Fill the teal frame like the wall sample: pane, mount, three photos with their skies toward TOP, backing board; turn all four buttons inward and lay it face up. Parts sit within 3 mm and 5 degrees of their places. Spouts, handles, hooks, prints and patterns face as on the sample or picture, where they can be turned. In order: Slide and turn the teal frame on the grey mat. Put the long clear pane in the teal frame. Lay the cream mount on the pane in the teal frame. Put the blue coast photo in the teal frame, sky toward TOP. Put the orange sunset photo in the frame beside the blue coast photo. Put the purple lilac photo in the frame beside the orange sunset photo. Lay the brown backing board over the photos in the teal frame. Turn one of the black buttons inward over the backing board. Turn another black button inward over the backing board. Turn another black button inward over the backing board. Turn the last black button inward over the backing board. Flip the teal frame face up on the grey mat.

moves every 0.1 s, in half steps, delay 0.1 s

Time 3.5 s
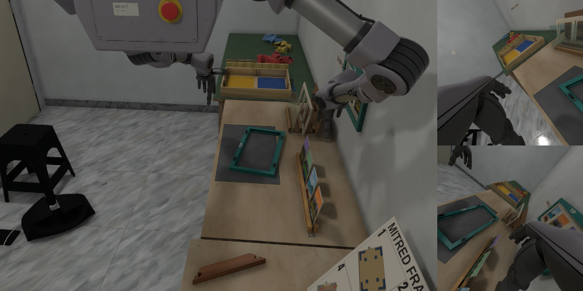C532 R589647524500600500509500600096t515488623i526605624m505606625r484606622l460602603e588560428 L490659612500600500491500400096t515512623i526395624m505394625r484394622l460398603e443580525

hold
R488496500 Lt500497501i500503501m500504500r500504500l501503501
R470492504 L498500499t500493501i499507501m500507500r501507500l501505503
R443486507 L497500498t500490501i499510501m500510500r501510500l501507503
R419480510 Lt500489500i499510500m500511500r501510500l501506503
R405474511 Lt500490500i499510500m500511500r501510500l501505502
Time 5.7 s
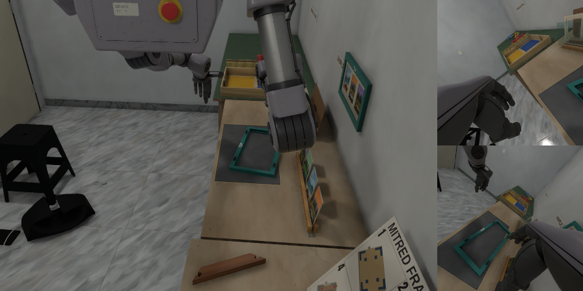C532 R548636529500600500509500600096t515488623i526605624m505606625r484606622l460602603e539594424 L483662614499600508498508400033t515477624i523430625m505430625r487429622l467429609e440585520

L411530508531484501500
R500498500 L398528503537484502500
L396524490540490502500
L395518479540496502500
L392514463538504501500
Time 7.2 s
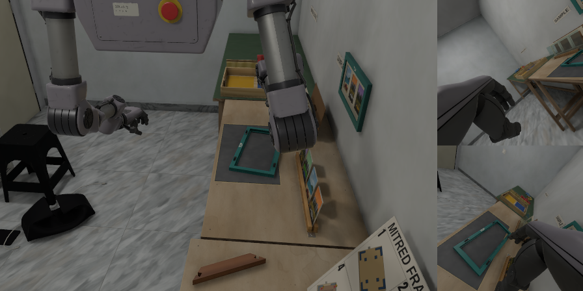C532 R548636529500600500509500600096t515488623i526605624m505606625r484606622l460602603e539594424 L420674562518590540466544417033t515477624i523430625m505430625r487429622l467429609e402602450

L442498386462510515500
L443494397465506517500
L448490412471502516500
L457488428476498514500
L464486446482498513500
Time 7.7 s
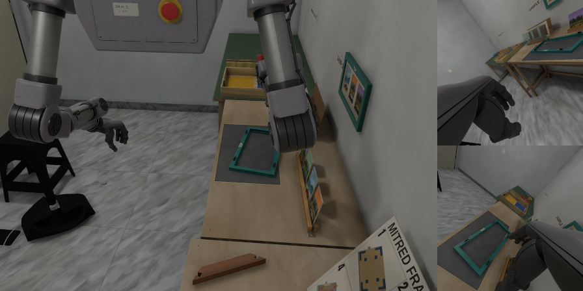C532 R549636529500600500509500600096t515488623i526605624m505606625r484606622l460602603e539594424 L405673533506599509457511411033t515477624i523430625m505430625r487429622l467429609e392594433

L475490463485498510500
L485492478492498507500
L496498491496498503500
hold
hold
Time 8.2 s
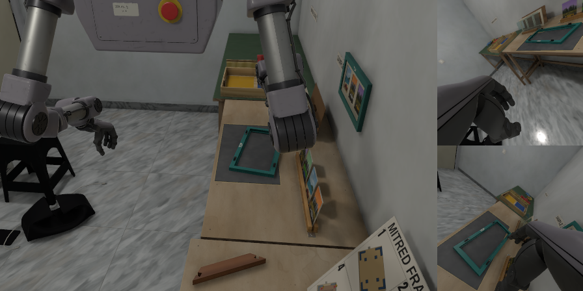C532 R549636529500600500509500600096t515488623i526605624m505606625r484606622l460602603e539594424 L400671525500600500458500409033t515477624i523430625m505430625r487429622l467429609e390591430

L500500500
hold
E510500
E530501
E558501
E589502
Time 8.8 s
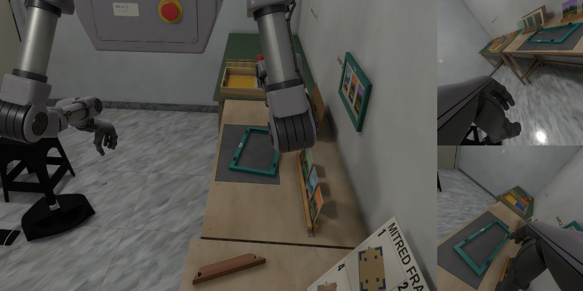C532 R549636529500600500509500600096t515488623i526605624m505606625r484606622l460602603e539594424 L400671525500600500458500409033t515477624i523430625m505430625r487429622l467429609e390591430

E617502
E640502
E657503
E666503
E669503
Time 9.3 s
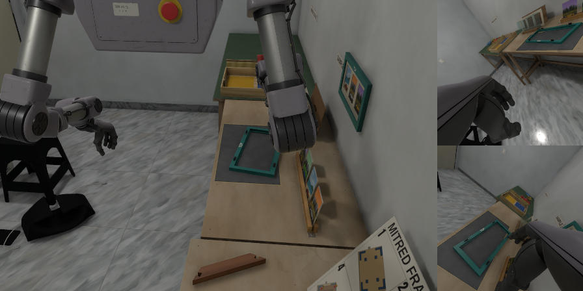C532 R549636529500600500509500600096t515488623i526605624m505606625r484606622l460602603e539594424 L400671525500600500458500409033t515477624i523430625m505430625r487429622l467429609e390591430

E664503
E651503
E631502
E605502
E575501
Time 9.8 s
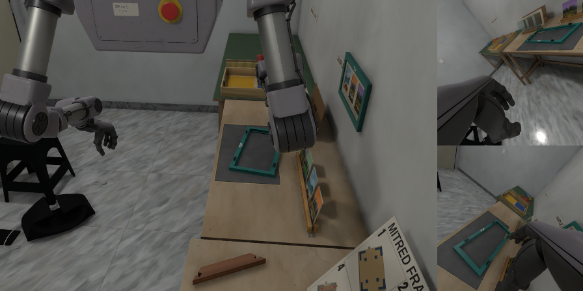C532 R549636529500600500509500600096t515488623i526605624m505606625r484606622l460602603e539594424 L400671525500600500458500409033t515477624i523430625m505430625r487429622l467429609e390591430

E543501
hold
hold
hold
hold
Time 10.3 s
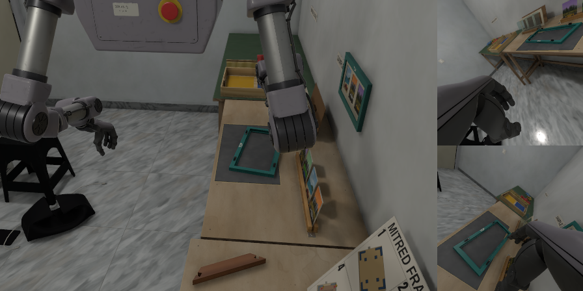C532 R549636529500600500509500600096t515488623i526605624m505606625r484606622l460602603e539594424 L400671525500600500458500409033t515477624i523430625m505430625r487429622l467429609e390591430

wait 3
B501501496
B502503489
B504505481
B505506473
B506508465
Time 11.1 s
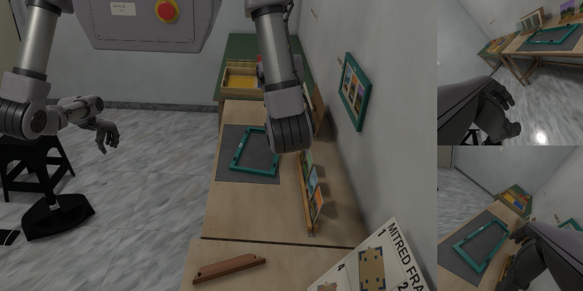C532 R550636526500600500514500599096t515488623i526605624m505606625r484606622l460602603e536594422 L402671530500600500453500412033t515477624i523430625m505430625r487429622l467429609e387591435

B508510458
B509511453
B511512446
B512514441
B513515435
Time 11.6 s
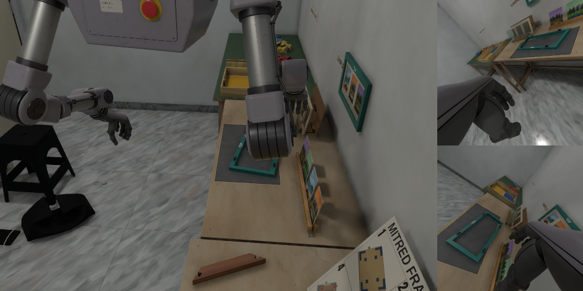C532 R556636515500600500532500595096t515488623i526605624m505606625r484606622l460602603e523594415 L411671546500600500438500422033t515477624i523430625m505430625r487429622l467429609e379591456

B513516430
B514517427
B515518424
L499498502 B516518420
B517519417
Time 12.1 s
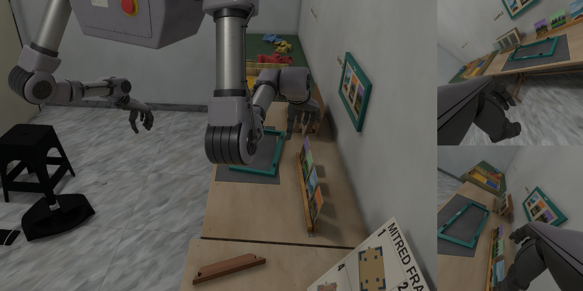C532 R560636497500600500557500582096t515488623i526605624m505606625r484606622l460602603e501594410 L429671567500600500419500442033t515477624i523430625m505430625r487429622l467429609e374591489

B517519415
B517519415
B517519414
B517519417
B516519419
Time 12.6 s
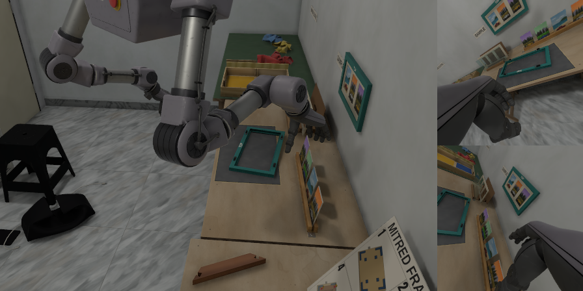C532 R559636476500600500580500561096t515488623i526605624m505606625r484606622l460602603e475594412 L456671583500600500405500470033t515477624i523430625m505430625r487429622l467429609e379591526

B516519419
B516518420
B515517426
B514516428
B513515433
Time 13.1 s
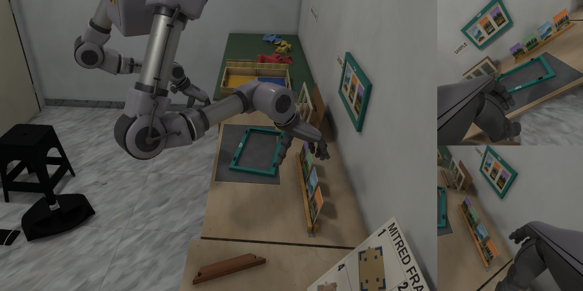C532 R552636458500600500594500535096t515488623i526605624m505606625r484606622l460602603e454594421 L484671590500600500400500499033t515477624i523430625m505430625r487429622l467429609e394591557

B512514439
B511513444
B510512451
B508510458
B506508465
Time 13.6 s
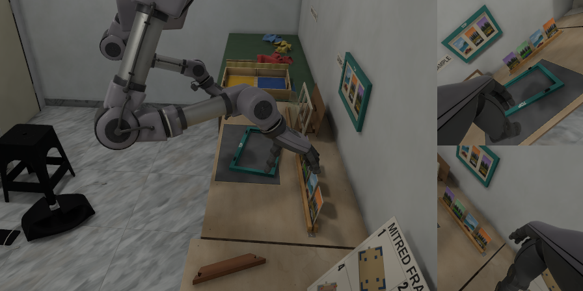C532 R545636447500600500599500516096t515488623i526605624m505606625r484606622l460602603e441594430 L505671590500600500402500518033t515477624i523430625m505430625r487429622l467429609e409591576

B505506472
B504505479
B503504487
B501502494
hold
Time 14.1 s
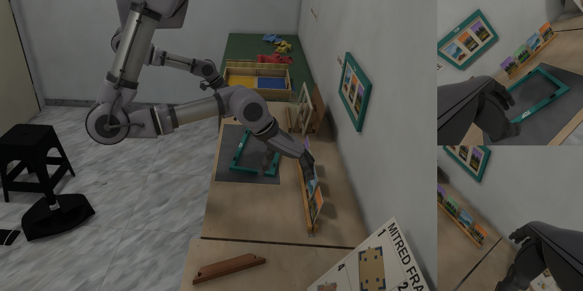C532 R542636444500600500600500509096t515488623i526605624m505606625r484606622l460602603e437594434 L511671589500600500403500525033t515477624i523430625m505430625r487429622l467429609e416591582

hold
hold
hold
R500504500 L500504500
R500514500e500514500 L500514500e500514500
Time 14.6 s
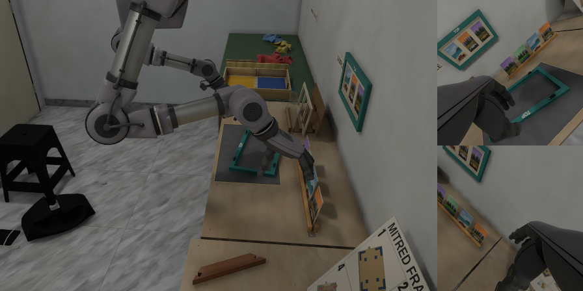C532 R541636444500600500600500509096t515488623i526605624m505606625r484606622l460602603e437594434 L511671589500600500403500525033t515477624i523430625m505430625r487429622l467429609e415591582

R500526500e500528500 L500526500e500528500
R500530500e500532497 L500530500e498532501
R500520500e500522497 L500520500e498522501
hold
hold
